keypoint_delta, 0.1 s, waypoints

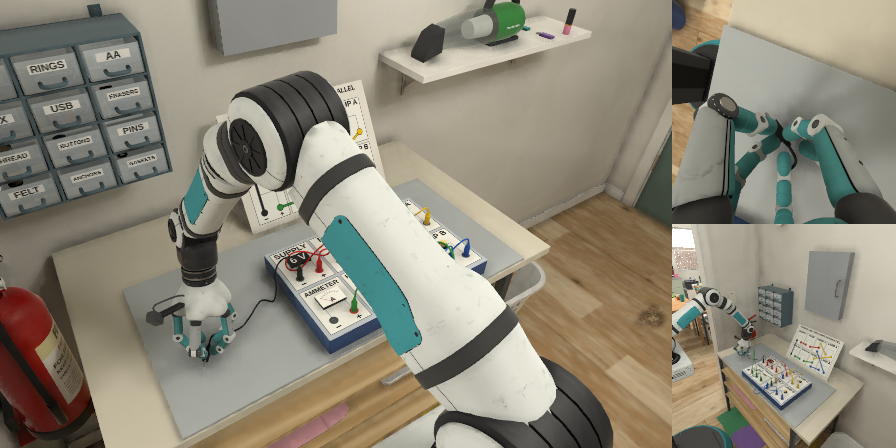R -236 776 573, -1 96 -29, 1 29 96, 36, tips 0 -26 132, 9 -1 140, 15 21 133, -15 21 133, -13 -2 141. Base. Camera 811, 1 63 77, 100 -1 0

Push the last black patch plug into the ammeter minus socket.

R502475502501501503500499494t500500501i491501495m500500500r500500499l510500495 B500500500
